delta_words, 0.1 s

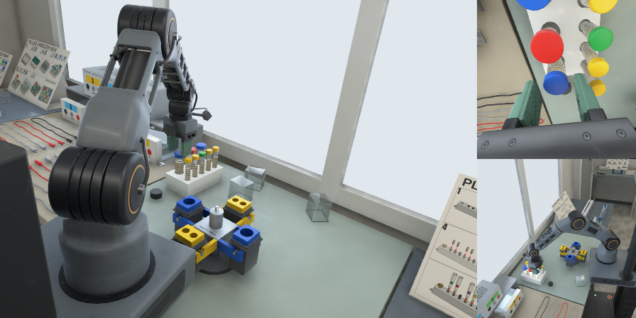R -143 456 996, 0 100 0, 80 0 -61, 46. Base. Camera 591, 4 43 90, 100 -9 0

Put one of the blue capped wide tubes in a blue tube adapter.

R down 16 away 1 tipaway 0 close 8 B500500500
